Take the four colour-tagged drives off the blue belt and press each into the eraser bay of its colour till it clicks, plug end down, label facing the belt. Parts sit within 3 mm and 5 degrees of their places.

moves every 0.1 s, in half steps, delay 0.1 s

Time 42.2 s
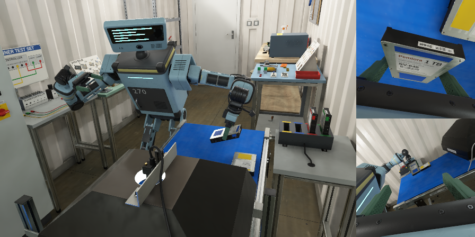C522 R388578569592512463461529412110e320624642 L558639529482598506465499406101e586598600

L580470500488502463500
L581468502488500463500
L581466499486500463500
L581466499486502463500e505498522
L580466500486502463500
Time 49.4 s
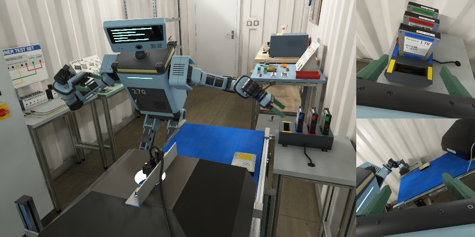C522 R385577567592513463461528412110e314624639 L631626553576558471464499407110e574611642

B541470501
B543468500
B541469500
B537472501
B531477501
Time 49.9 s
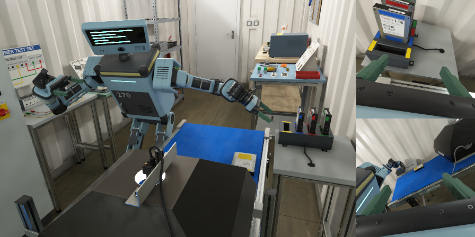C522 R361578551592512463461529412110e291624624 L607625538576558471465500407110e551611627

B522484500
B511492500
B507498500
B515500500
B530499500
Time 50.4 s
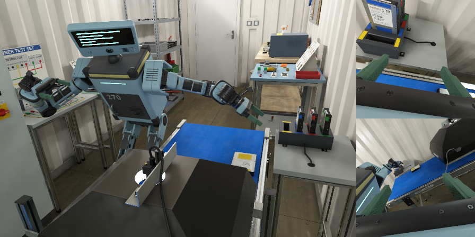C522 R353577546592512464462528412110e283624617 L598625532576558471465499406110e544611621

B545497500
B555496501
B557496501
B554496500
B546497500
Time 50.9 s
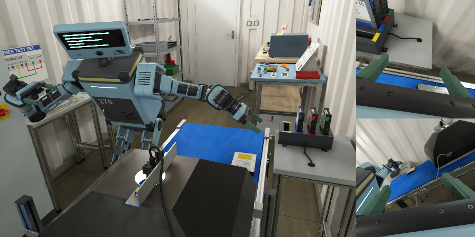C522 R342578521592512464462529412110e272624592 L588625508576558471465500406110e533611596

B534498500
B518499500
hold
hold
hold
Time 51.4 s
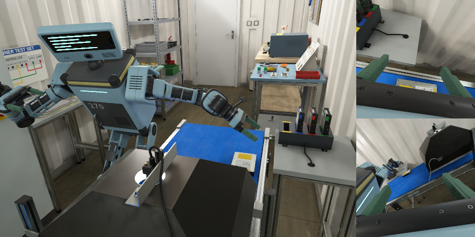C522 R337578510592512464462529412110e268624583 L583625497576558471465500406110e529611588

hold
hold
hold
hold
hold
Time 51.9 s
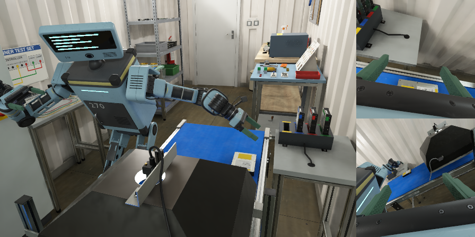C522 R337578511592512464462529412110e268624584 L583625498576558471465500406110e529611588

hold
L495504497508506504500
L491510495516514507500
L487512493522520511500
L484514490524522511500
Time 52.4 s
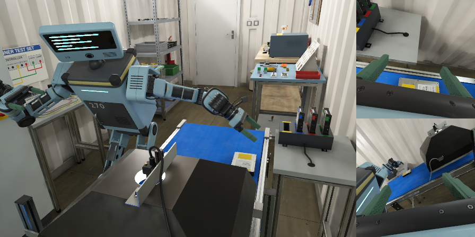C522 R337578510592512464462529412110e268624584 L582627497572563471458506409110e530608587

L481516489527524512500
L483516491527524512500
L484514493527524512500
L483514491528526513500
L483516491528524513500
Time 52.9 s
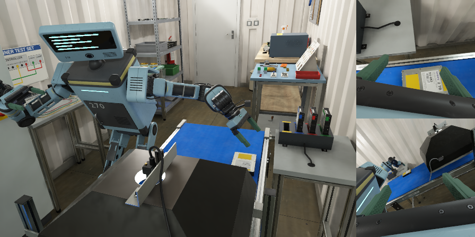C522 R337578511592512464462529412110e268624584 L577630494558577473438521424110e533601583

L483514491527524512500
L484514493527524512500
L485514494528524513500
L484514493528524513500
L484514493527524512500
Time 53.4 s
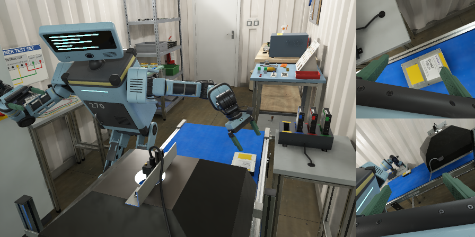C522 R337578511592512464462529412110e268624584 L572634492543589483420529448110e536595576

L484514493527524512500
L485514494527522512500
L487514493527522512500
L487514493528524513500
L487514493528524513500
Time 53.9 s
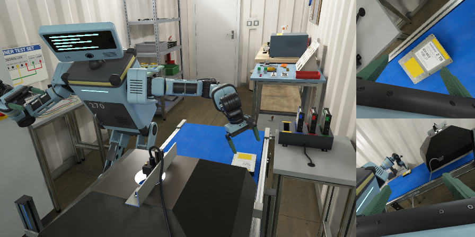C522 R337578510592512464462529412110e268624584 L568638490531595499408530475110e538591565

L487514493527524512500
L488512494527524512500
L488512494529524510500
L489514493529522510500
L489514493527522512500
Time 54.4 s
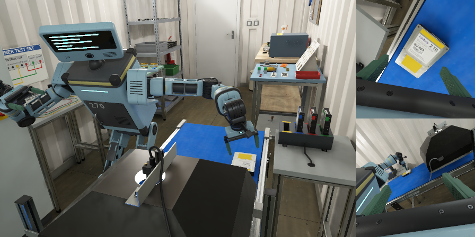C522 R337578511592512464462528412110e268624584 L565641488522596518403522504110e538587553

L489512493528524513500e492498448
L489510493527524512500
L490510490527522512500
L492510493526522510500
L492508493522518508500
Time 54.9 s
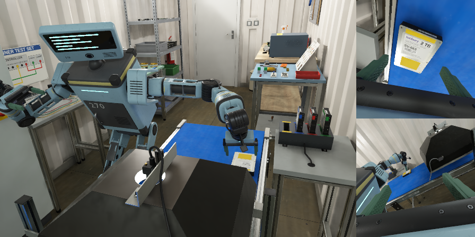C522 R337578511592512464462529412110e268624584 L562645486518591538404507528110e535586539

L495506497515512506500
L496504498508506504500
hold
hold
L515514503500498500500
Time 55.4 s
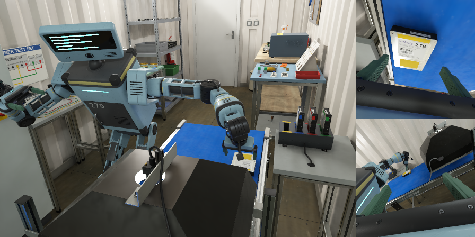C522 R337578510592512464462529412110e268624584 L561646486517587545407500536110e534585535

L527530509498494501500
L527544517
L516552523e500512510
L510548525
L506540521
